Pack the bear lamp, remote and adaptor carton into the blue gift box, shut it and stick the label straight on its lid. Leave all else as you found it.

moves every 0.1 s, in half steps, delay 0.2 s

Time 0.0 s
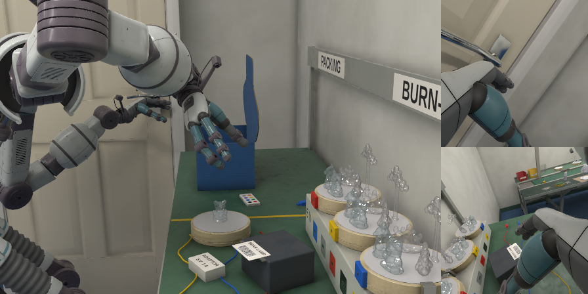C514 R503570515566572476466499406119t521486652i530630654m506630655e437499459 L436593759596526506499527404119t521513652i530370654m506370654e302647677

hold
B497499495
B490498483
B480496467
B471494451
B463493439
B459492432
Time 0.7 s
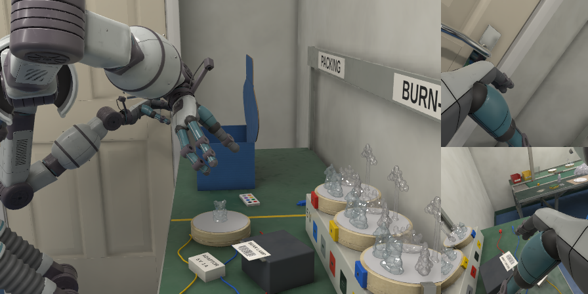C514 R486571493562572469456499410119t521486652i530630654m506630655e419499446 L446593743596526495488527404119t521513652i530370654m506370654e302647676

B458492430
B460493432
B464494439
B470494450
B479496465
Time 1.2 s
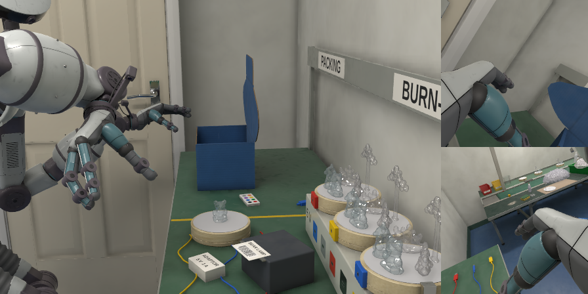C514 R442570452555571456438500422119t521486652i530630654m506630655e361499421 L458592705593526474467527409119t521513652i530370654m506370654e305647671

B489498482
hold
hold
hold
hold
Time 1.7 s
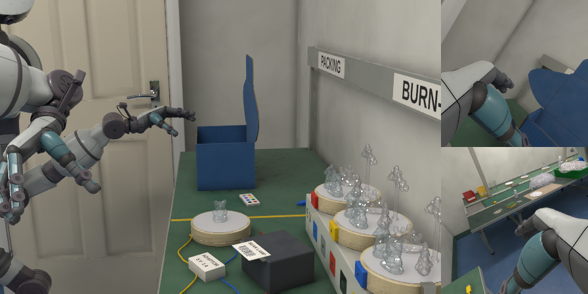C514 R428570443551571453433500426119t521486652i530630654m506630654e344499416 L461593694591526468462527412119t521514652i530370654m506370654e305647670

hold
hold
hold
hold
hold
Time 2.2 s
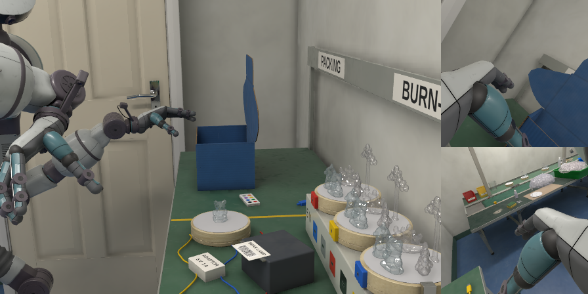C514 R428570443551571452432499426119t521486652i530630654m506630654e345499416 L461593694591526468461527412119t521514652i530370654m506370654e305647670

hold
R500498500 L500498500
R500486500e502468506 L500486500e515500469
R500468500e502438511 L501466502e528492444
R500454500499500498500e502422513 L500450500499500498500e533478438
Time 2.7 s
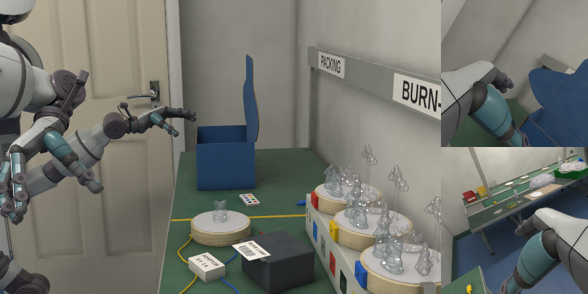C514 R428569443551571452432500426119t521486652i530630654m506630654e345497417 L461592694591526468461527412119t521514652i530370654m506370654e306647668

R500452500e500424512 L500452500e529472445
R500456500e502432511 L500458500e523470451
R501468502501500502500e505444508 L500470500e518472457
R500490500e507464507 L500492500501500502500e512486464
R500502500501500502500e506482506
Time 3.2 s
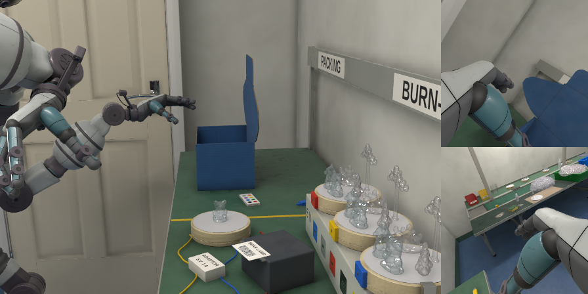C514 R428558443552571452432500426119t521486652i530630654m506630654e346478420 L461579694591525468461527412119t521514652i530370654m506370654e313640654

Re501496502 L500504500
hold
hold
R500498500 E501500
E516498
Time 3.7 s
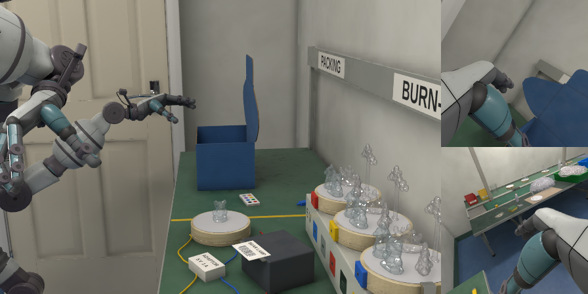C514 R428558443551571452432499426119t521486652i530630654m506630654e346476420 L461580694591526468461527412119t521514652i530370654m506370654e313640651

E544494
E578488
E606484
E619483
E613484
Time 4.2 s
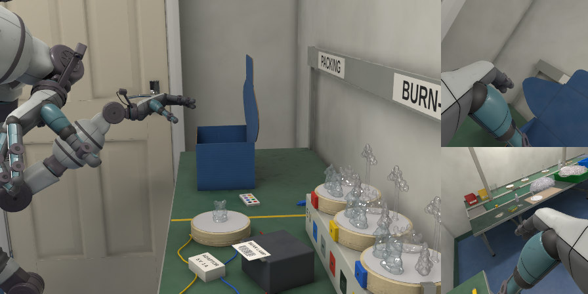C514 R428558443551571452432499426119t521486652i530630654m506630654e346476420 L461580694591526468461527412119t521514652i530370654m506370654e313640652

E588487
hold
hold
hold
hold
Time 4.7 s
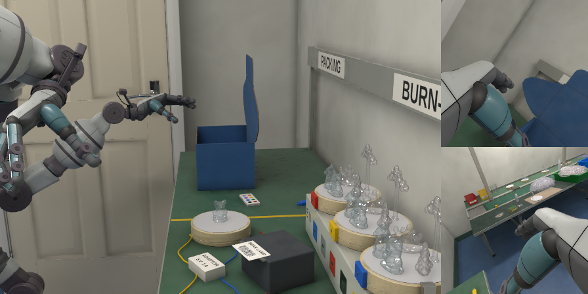C514 R428558443551571452432500426119t521486652i530630654m506630654e346476420 L461580694591526468461527412119t521514652i530370654m506370654e313640652

hold
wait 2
R521514509513500495500e509484509 L505496476510508501500t500498501i500502501m500502500e475490555
R544528517527502491500e518470516 L510494451520518502500t500495501i500506501m500506500e458478596
R565540526542506487500e517494506 L511494439526526503500t500492501i500508501m500509500e463472604
R577546531550508484500e508544483 L512494435526528501500t500490501i500509500m500510500e476468600
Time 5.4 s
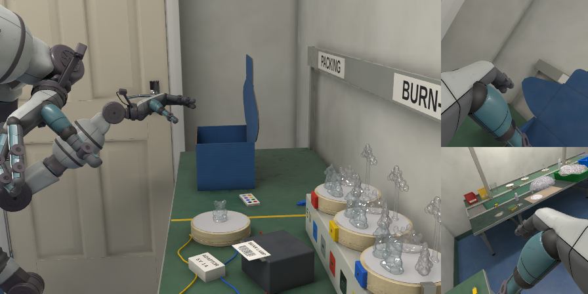C514 R432561444553574459432508427119t521486652i530630654m506630654e349473422 L461580688589529465456533416117t522511653i530374655m506373654e309638661

R571546527550506486500 L512494431526528501500t500490500i500509500m500510500
R560538519544506487500 L512492431528528501500t500490500i500510500m500511500
R552530518542508489500 L512490435528530501500t500490500i500510500m500511500
R548528520542508489500e491590475 L512492437528530503500t500489500i500510500m500511500
R544524517539508491500e485592474 L512492437526528503500t500489500i500510500m500510500
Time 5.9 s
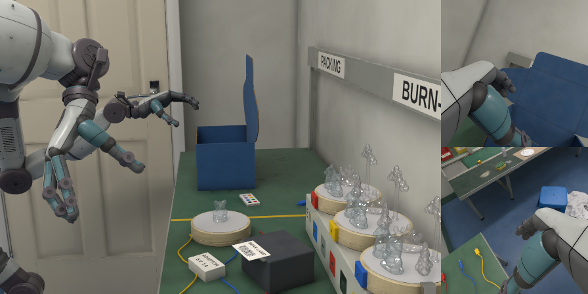C514 R448571451559579483430541442119t521486652i530630654m506630654e350487417 L464579672579540454439549437088t522496653i530388655m506388654e307629686

R539526513539510491500 L512492433526528501500t500490500i500510500m500510500
R537524509539512493500 L512490433528530501500t500497500i500504500m500505500e542446588
R535522508539514493500 L514492435528530503500t500498500i500504500m500504500e552444585
R533520510537514492500 L514492433528528503500t500498500e560438584
R529520510537514492500 L514494431526528501500t500501500i500501500m500501500e567432583
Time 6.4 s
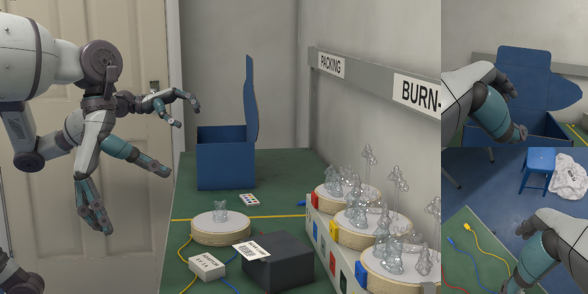C514 R459578456564576504428562468119t521486652i530630654m506630654e348504413 L467577655566554447426559468062t522484653i530402655m506402655e316616709

R526518505537514494500 L515494429526528501500t500495499i500504499m500502499e574432573
R524518503537514496500 L513498425528528503500t500499500i500501500m499500500e581436560
R524514503537516496500 L516498421528528503500t500498500i500501500m500501500e591440547
R522514505536516498500 L516500421528530503500i500498500m500499500e597446534
R522514505536516498500 L516502417528530503500i500499500e601456518
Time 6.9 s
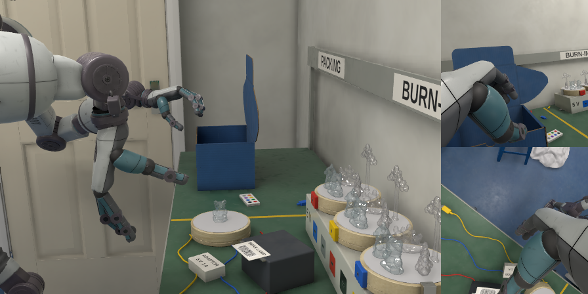C514 R467583459570569520430571504119t521486652i530630654m506630654e346516411 L470577634550570449421561506056t522481653i530405655m505404654e336600726

R520510502534518498500 L517502413526528501500e604466503
R518510502534518498500 L519506410526528501500e608476487
R518510502534518500500 L519510406526528503500
R520508502534518500500 L522510402528528503500
R520506504534520500500 L520516398528528503500
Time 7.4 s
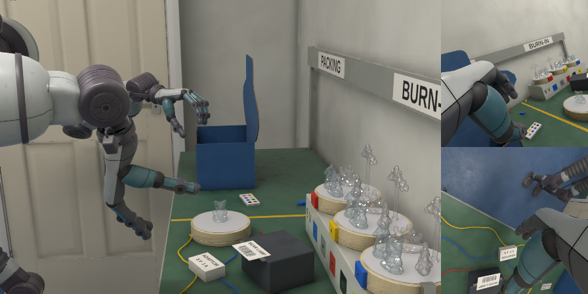C514 R472585460574561527433566535119t521486652i530630654m506630654e344524411 L474579615538581456425555536056t522480653i530404655m506403654e364593724

R520506504534520502500e492542501 L521518396526528501500
R520504504534520502500e498550504 L523520394526528501500
R520502504532522502500e496548503 L523522394526528503500
R519504506532522504500e495552505 L523522394526526503500
R522504505532522506500e499550506 L521524394526526503500
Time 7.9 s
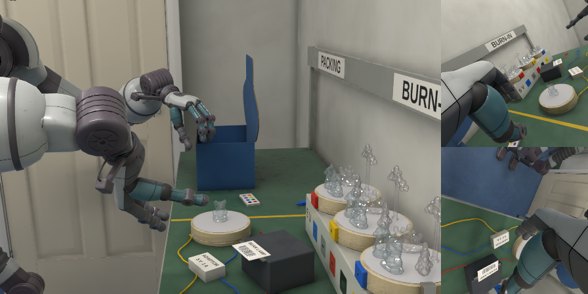C514 R477586462578554530441549564119t521486652i530630654m506630654e343534411 L479585589526592470437540566056t522480653i530404655m506403654e393591707

R524498505532522504500 L521518394526528501500
R522504505530524506500 L519526394528528501500
R524502505530524506500 L521522394526526501500
R523500507528524505500 L521524394526526501500
R523502507528526505500 L521524396526526501500
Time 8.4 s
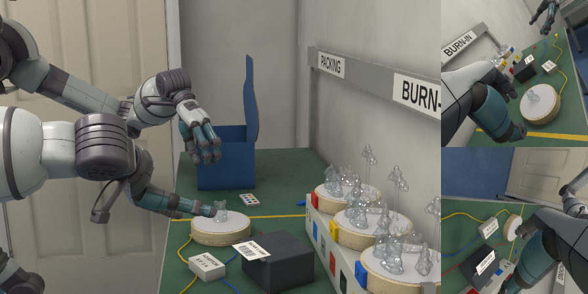C514 R484586463582551527456525586119t521486652i530630654m506630654e343545413 L484592561519597488455519587056t522480653i530404655m506403654e417584682

R524502505527526507500 L518520405522522501500
R522502505525524507500 L513516423516516500500
R514500504516516504500 L507510457510510499500
R504500502
hold
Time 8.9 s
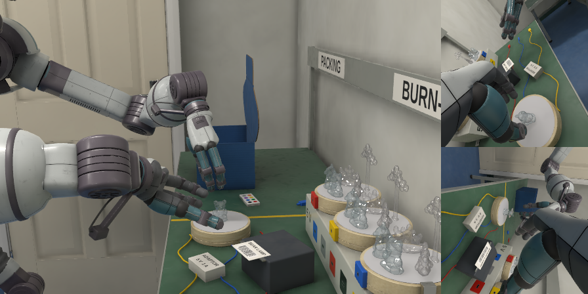C514 R490587464584551520477500597119t521486652i530630654m506630654e343551415 L489598538517598505474499597056t522480653i530404655m506403654e430576659

hold
hold
hold
L502500498
R500500500 L502500498
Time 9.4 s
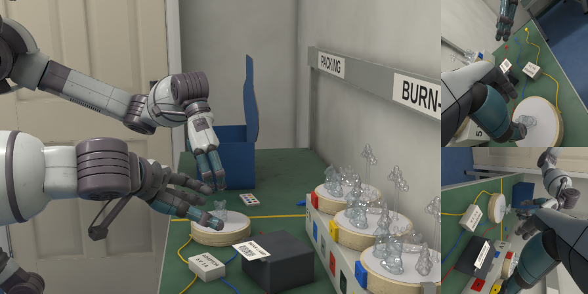C514 R490587465584550520477500597119t521486652i530630654m506630654e343552415 L489597538517598505474500597056t522480653i530404655m506403654e430576659

R502500500
hold
hold
hold
L500520500501504492500t500497500i500504500m500503500
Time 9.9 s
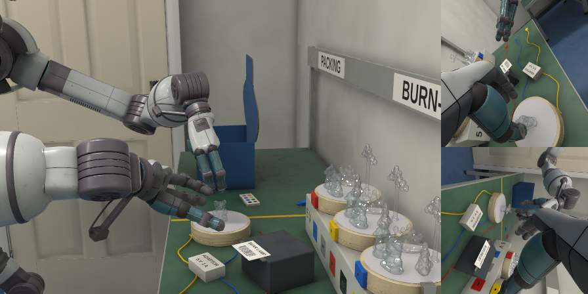C514 R490587464584550520477500597119t521486652i530630654m506630654e343552415 L489597538517598505474500597056t522480653i530404655m506403654e430576659

L500542500504508484500t500495500i500505500m500504500
L502562502505510478500i500505500m500504500
L504566500505512476500t499496500i500504500m500504500
L510562503504508484500t500498500i500502500m500500501
L514550504t500490499i500506499m500503500
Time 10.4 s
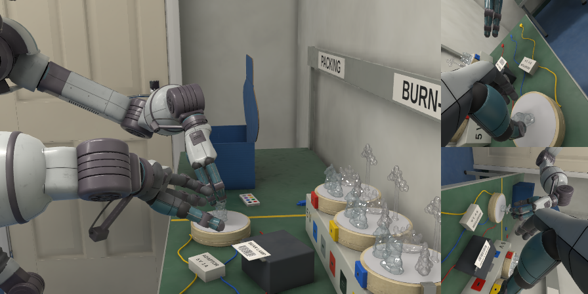C514 R490587465584550520477500597119t521486652i530630654m506630654e343552415 L490608538531595506481500598046t522475653i530410655m506408654e427581661

L514538502500500498500t500499500i500501500m500502500e492508503
L508530501t500496499i500503499m500503499
L504516500t500503500i500497500m500501500
R498502500
hold
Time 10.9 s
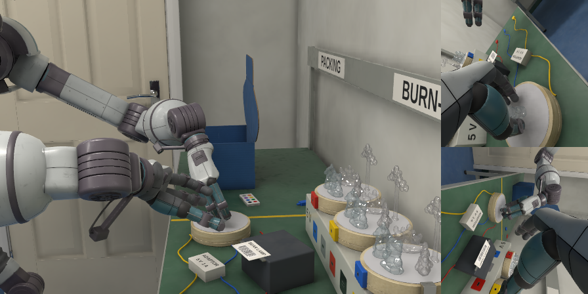C514 R490587464584550520477500597119t521486652i530630654m506630654e343552415 L493618538534594506482500598038t522470653i530413654m506411654e425584661

hold
hold
hold
L500500502
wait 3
Lt500497500i500502500m500503500
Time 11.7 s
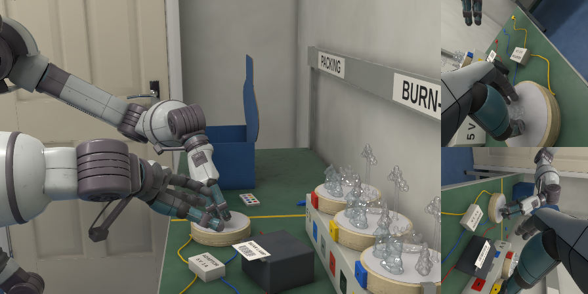C514 R490587464584550520477500597119t521486652i530630654m506630654e343552415 L493618539534594506482500598041t522472653i530411654m506411654e425584662

Lt500496500i500503500m500505500
Li500503500
Lt500497500i500503500m500505500
Lt500497500i500503500m500505500
Li500503500m500505500
Lt499497500i500503500m500505500
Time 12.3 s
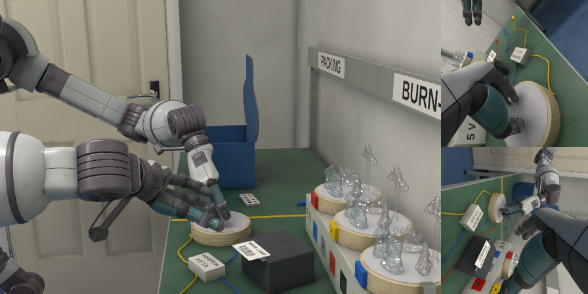C514 R490587464584550520477500597119t521486652i530630654m506630654e343552415 L493618539534594506482500598030t522468653i530415654m506418654e425584662

Lt499497500i500503500m500505500
Lt500497500i500503500m500505500
Lt500497500i500503500m500505500
Lt500496500i500503500m500505500
Lt500501500i500503500m500500499
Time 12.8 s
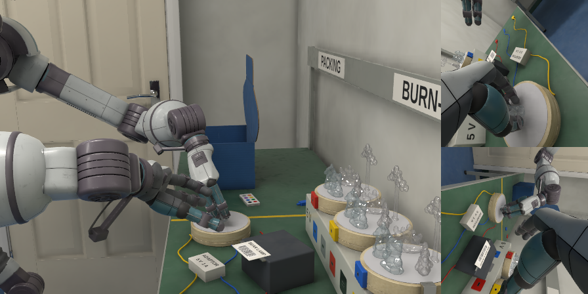C514 R490587464584550520477500597119t521486652i530630654m506630654e343552415 L493618539534594506482500598021t521464653i529420654m506426655e425584662

Li500503500m500499499
Li500503501
Li500504500
Lt500495499i500501499m500501500
Lt501487497i500506497m500503499
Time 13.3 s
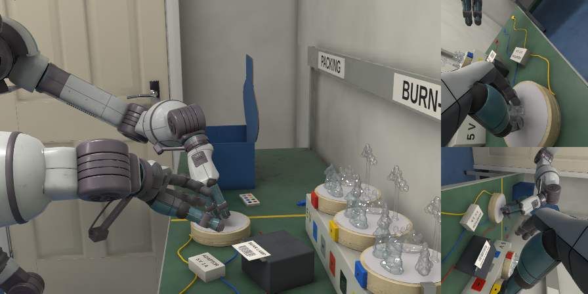C514 R490587464584550520477500597119t521486652i530630654m506630654e343552415 L493618539534594506482500598020t521465653i529424655m506426654e425584662

Li500505498
Lt501489497i500506498m500503498
Lt501487497i500508498m500504499
Lt502485496i500510497m501505498
Lt502484496
Lt502483495i499511496m501507497
R506500501506506503500 L502492500m500507498
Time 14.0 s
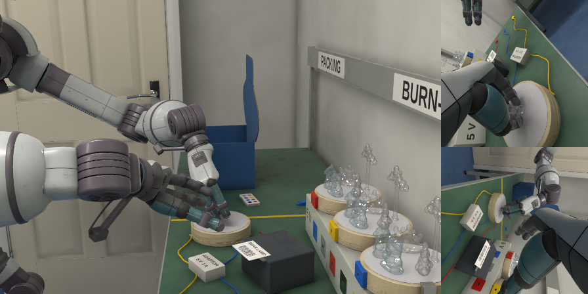C514 R490587464584550520477500597119t521486652i530630654m506630654e343552415 L493618539534594506482500598015t522461653i530425654m506427654e425584662

R514502502515516506500 L502478500
R518504504521524511500 L501460506t501481494i500512496m500507497
R520506504523526511500 L500450514t501479493i500514495
R518504504523528511500 L500444534t502476492i500515495m501508496
R516506504523528511500 L501444561500502500500
